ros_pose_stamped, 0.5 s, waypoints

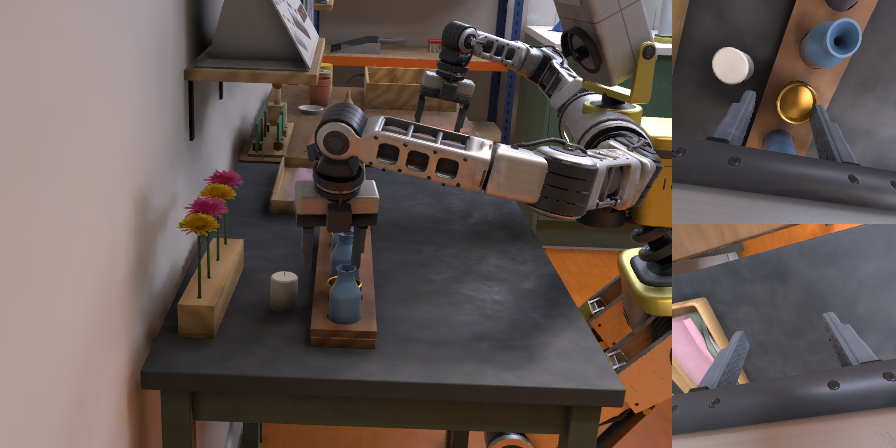R 352 -325 912, 17 2 -98, -98 -11 -17, 80. L 485 436 889, 6 -25 -96, -97 -26 0, 59. Base. Camera 346 1585 1352, 11 -94 -33, -99 -13 3
right_pose: {position: {x: 0.3517, y: -0.3250, z: 0.9123}, orientation: {x: -0.743, y: 0.664, z: -0.059, w: 0.064}}
right_gripper: {position: 0.0801}
left_pose: {position: {x: 0.4847, y: 0.4359, z: 0.8887}, orientation: {x: 0.786, y: -0.604, z: 0.104, w: 0.082}}
left_gripper: {position: 0.0589}
base: {forward: 0.0000, left: 0.0000, turn_left: 0.000}

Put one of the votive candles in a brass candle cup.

right_pose: {position: {x: 0.3519, y: -0.3251, z: 0.9124}, orientation: {x: -0.743, y: 0.664, z: -0.059, w: 0.064}}
left_pose: {position: {x: 0.5469, y: 0.4315, z: 0.8751}, orientation: {x: 0.791, y: -0.598, z: 0.105, w: 0.078}}
left_gripper: {position: 0.0560}
